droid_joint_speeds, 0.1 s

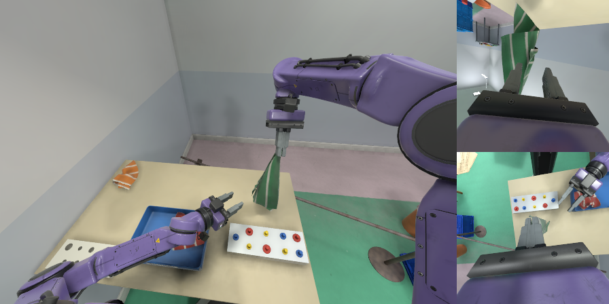R joints 145 -2 17 71 47 -131 65, 473 -136 1215, -50 0 -87, 0 100 0, 2. L joints 15 47 126 138 -164 -44 48, 415 -4 1011, 65 -69 -32, 73 68 0, 43. Torso joints 816. Base. Head 3 44. Camera 132 4 1536, 72 4 -70, 5 -100 0

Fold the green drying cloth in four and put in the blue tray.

[0.02, 0.02, -0.04, 0.03, 0.04, 0.05, 0.11, 1.00, -0.43, -0.31, 0.30, 0.01, 0.02, -0.09, -0.38, 0.54, -0.002, 0.000, 0.000, 0.00, 0.00, 0.00]
